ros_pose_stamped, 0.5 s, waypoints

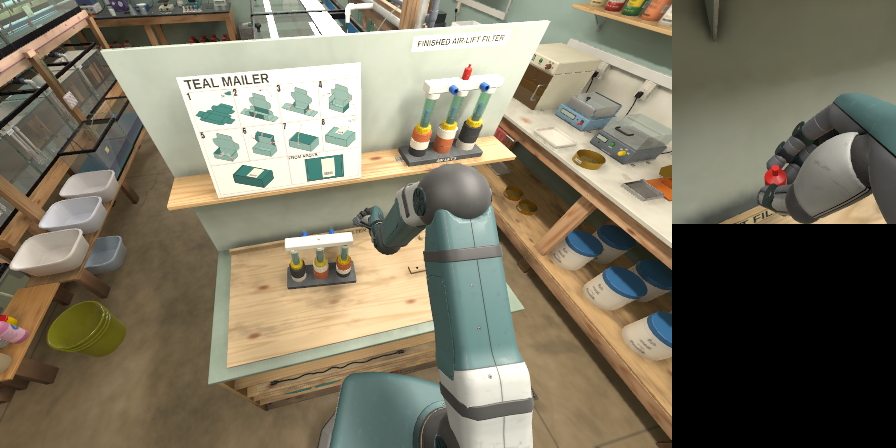R 640 258 1103, 30 63 -71, 94 -34 9, 12, tips 15 33 125, 21 60 125, 4 60 125. Base. Head 14 49. Camera 16 191 1808, 63 15 -76, 23 -97 0
pose: {position: {x: 0.6398, y: 0.2582, z: 1.1029}, orientation: {x: -0.747, y: -0.547, z: -0.331, w: 0.181}}
gripper: {position: 0.0124}
thumb: {thumb_x: 0.0149, thumb_y: 0.0326, thumb_z: 0.1246}
index: {index_x: 0.0208, index_y: 0.0600, index_z: 0.1253}
middle: {middle_x: 0.0039, middle_y: 0.0599, middle_z: 0.1250}
base: {forward: 0.0000, left: 0.0000, turn_left: 0.000}
head: {pan: 0.236, tilt: 0.864}

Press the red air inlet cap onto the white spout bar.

pose: {position: {x: 0.5563, y: 0.3245, z: 1.1644}, orientation: {x: -0.703, y: -0.603, z: -0.315, w: 0.207}}
gripper: {position: 0.0000}
thumb: {thumb_x: 0.0161, thumb_y: 0.0453, thumb_z: 0.1206}
index: {index_x: 0.0204, index_y: 0.0525, index_z: 0.1228}
middle: {middle_x: 0.0041, middle_y: 0.0565, middle_z: 0.1236}
